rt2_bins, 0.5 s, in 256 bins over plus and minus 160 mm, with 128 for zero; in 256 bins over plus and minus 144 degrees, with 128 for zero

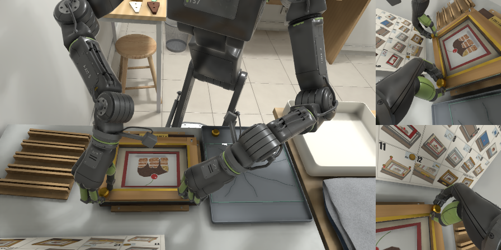R 619 -49 856, 0 1 -100, 100 -8 0, 18, tips 19 30 125, 24 63 125, 6 64 125, -10 40 65, -22 39 60. L 518 159 857, 1 0 -100, -61 79 -1, 20, tips 15 -30 124, 24 -65 125, 6 -65 125, -10 -40 66, -21 -39 60. Base. Camera 828 209 1452, -64 -20 -75, -39 92 9

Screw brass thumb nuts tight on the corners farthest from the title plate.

0 129 128 127 128 128 106 255 131 151 117 126 116 124 127 118 123 128 128 124 129 128 125 129 127 128 128 128 106 255 130 106 118 126 144 123 127 136 124 128 128 124 128 128 125 128 128 128
